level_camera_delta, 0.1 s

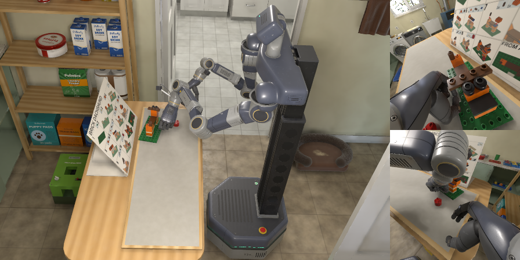R 28 1331 1672, 11 87 -48, -98 0 -22, 42, tips 15 18 124, 24 75 125, 6 75 125, -10 40 66, -22 39 59. L -123 1373 1520, -30 95 6, 18 0 98, 0, tips 18 -37 107, 20 -51 108, 6 -44 74, -10 -40 66, -21 -39 60. Base. Camera 2253, 3 67 74, 100 -4 0

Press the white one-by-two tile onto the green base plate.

R500500500500500500499t500500500i500500500m500500500r500500500l500500500 L500509501t500495500i500500500m500500500l501500500 B500500500
